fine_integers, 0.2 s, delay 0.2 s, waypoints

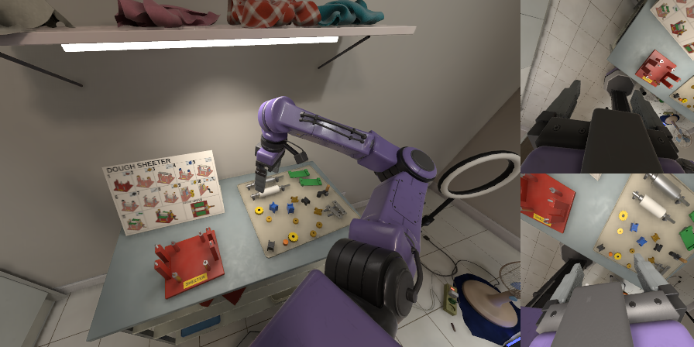R 394 -346 337, 8 4 -100, 33 -95 -2, 94. L 550 297 475, 0 0 -100, 0 -100 0, 94. Base. Head -42 42. Camera 112 -56 718, 55 -50 -67, -67 -74 0
39394,-34613,33662,-30670,-5117,-1295,9400,54965,29675,47465,31389,-11,0,9400,0,0,0,-7398,7319

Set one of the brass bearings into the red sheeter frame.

41084,-44521,25325,-29642,-8423,-2112,9400,54971,30004,47491,31422,11,-4,9400,-1,0,6,-7386,7319
